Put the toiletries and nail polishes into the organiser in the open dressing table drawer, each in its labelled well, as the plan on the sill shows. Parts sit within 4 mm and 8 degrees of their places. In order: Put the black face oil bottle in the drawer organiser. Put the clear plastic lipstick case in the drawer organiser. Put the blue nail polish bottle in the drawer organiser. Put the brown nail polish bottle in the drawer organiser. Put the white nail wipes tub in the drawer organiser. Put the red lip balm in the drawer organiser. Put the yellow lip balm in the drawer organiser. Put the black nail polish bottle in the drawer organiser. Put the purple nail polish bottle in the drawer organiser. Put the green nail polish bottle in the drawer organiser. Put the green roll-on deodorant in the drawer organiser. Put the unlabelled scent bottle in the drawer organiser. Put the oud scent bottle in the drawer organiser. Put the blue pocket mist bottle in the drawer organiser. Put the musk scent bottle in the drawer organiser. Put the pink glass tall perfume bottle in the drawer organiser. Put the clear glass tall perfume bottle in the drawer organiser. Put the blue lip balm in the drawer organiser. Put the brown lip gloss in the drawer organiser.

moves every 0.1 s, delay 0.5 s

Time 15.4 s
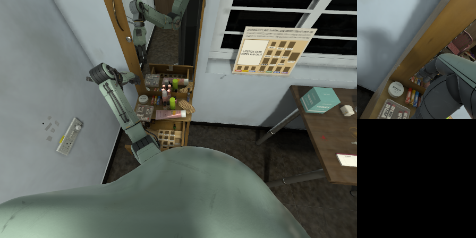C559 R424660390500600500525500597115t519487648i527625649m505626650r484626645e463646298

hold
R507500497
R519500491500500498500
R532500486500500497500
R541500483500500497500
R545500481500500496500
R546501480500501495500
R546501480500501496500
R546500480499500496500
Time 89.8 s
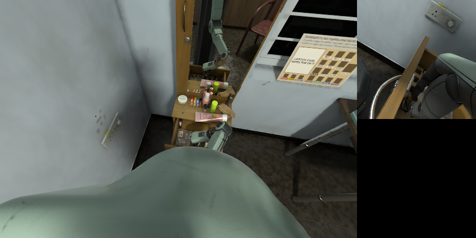C559 R525736333496599488402499521004t519539649i521570650m508554576r486552568e513665267

R500502500
hold
hold
hold
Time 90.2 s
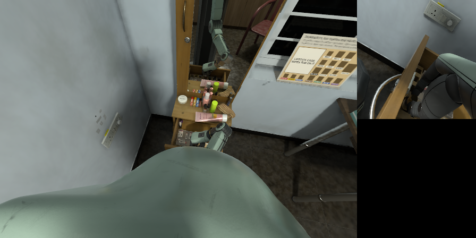C559 R525737333496599488402499522004t519539649i521570650m508554576r486552568e513665267

R500503500
R500506500
R500507500
R500506500
R500504500
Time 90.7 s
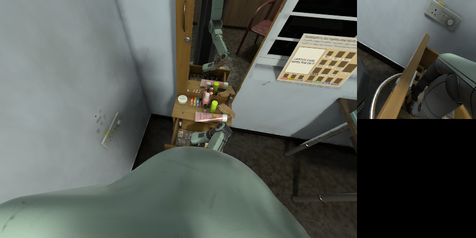C559 R525739333496599488402499522004t519539649i521570650m508554576r486552568e513665267

R500502500
hold
R500500500
hold
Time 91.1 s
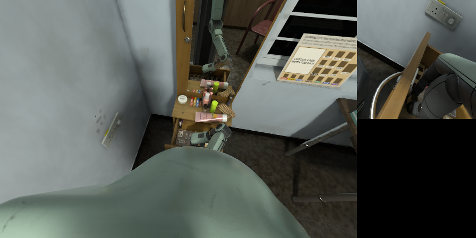C559 R525741333496599488402499522004t519539649i521570650m508554576r486552568e513665267

hold
R500500500
R500501500t502510497i502491497
Rt501503499i501497499
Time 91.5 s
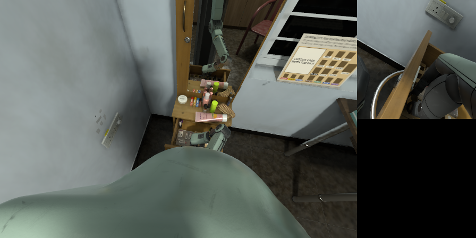C559 R525742333496599488402499522004t519539649i521570650m508554576r486552568e514664268

Rt500499500i500501500
hold
Rt500499500
Rt500499500i500501500
Rt500497500i499503500
Rt500494500i499508499m500499503r500498503
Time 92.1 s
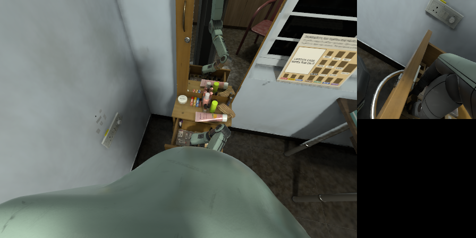C559 R525742333496599488402499522005t520538648i522571651m508554576r486552568e514664268

Rt500496500i499506499m500500505r500497507
Rt500499500m500497507r500497508
Rt500502500m500499508r500499507
Rm500501505r500500505
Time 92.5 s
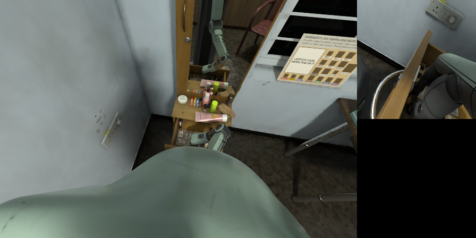C559 R525742333496599488402499522007t519536649i522572651m508554576r486552568e514664268

Rm500501505
Rr500500502
Rm500500503
R500499500500501500500t500497500i499502500
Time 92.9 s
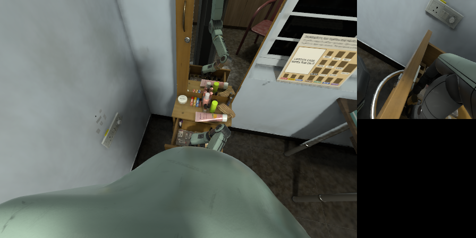C559 R525742333496599488402499522014t519533649i521579650m508552582r486549575e514664268

R501493504500505500500t500494500i499506500m499500502
R502486508501510501500t500491500i499509500
R500479515502517501500t500489500i499510500
R497475520501525501500t500489500i499511500
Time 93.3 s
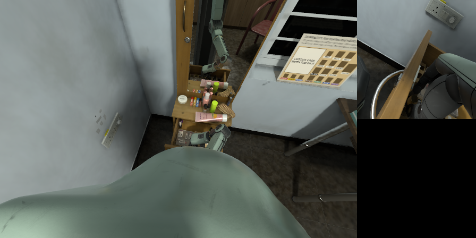C559 R525742333496599488402499522012t519534649i521579650m508552588r486549579e514664268

R495475524501529502500t500488500i500511500
R493476526502530502500t500488500i500511500
R492478526503530502500t500488500i500511500
R491479527503530502500i500508500
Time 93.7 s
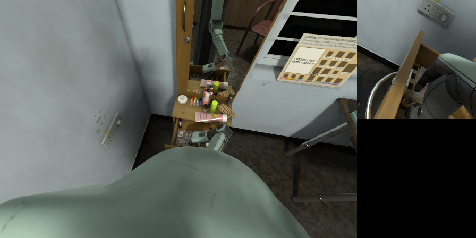C559 R525738335494599490405498532023t519527649i520586650m508552590r486549579e513665266

R490479528503530502500
R490480528503530502500
R491482528502529501500
R492485528502528501500
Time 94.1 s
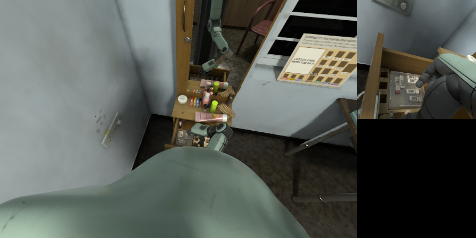C559 R522727346489599495428495569045t519512649i519600650m507552590r486549579e509666260

R492488528502527501500
R492491527501525500500
R492493527501523500500
R493494527501522501500
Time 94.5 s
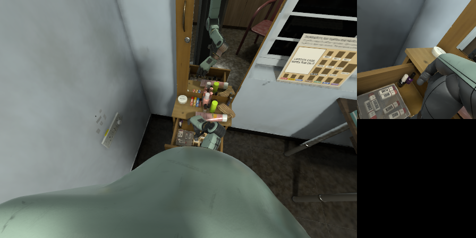C559 R519719357485599503461492592054t519506649i519606650m507552590r486549579e504668254

R493495527500522501500
R493496528500523500500
R493496529500523500500
R493496529500523500500
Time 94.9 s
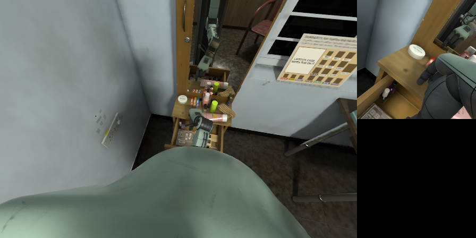C559 R515713371487599510505491599054t519506649i519606650m507552590r486549579e502668253

R493496530500524501500
R492496531501526501500
R491496533500527501500
R491497534500527501500
